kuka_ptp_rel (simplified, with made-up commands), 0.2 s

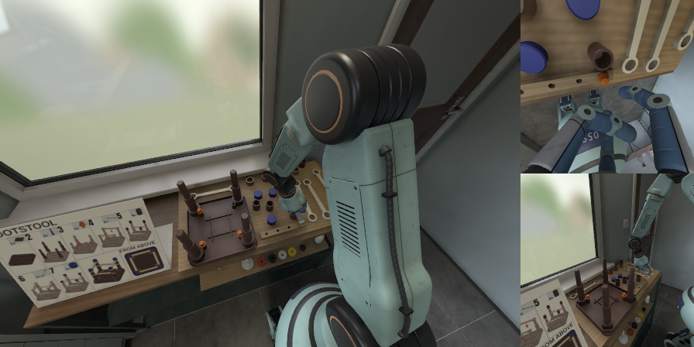R joints -4 26 127 -30 41 152, 325 -58 105, -22 -33 -92, -48 -78 40, 41, tips 0 29 102, 24 14 147, -25 14 147. Torso joints 313. Base. Camera 44 187 743, 63 -19 -75, -29 -96 0

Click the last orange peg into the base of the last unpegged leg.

PTP_REL {A1 0.91, A2 3.75, A3 -0.86, A4 -1.88, A5 -1.98, A6 1.89}
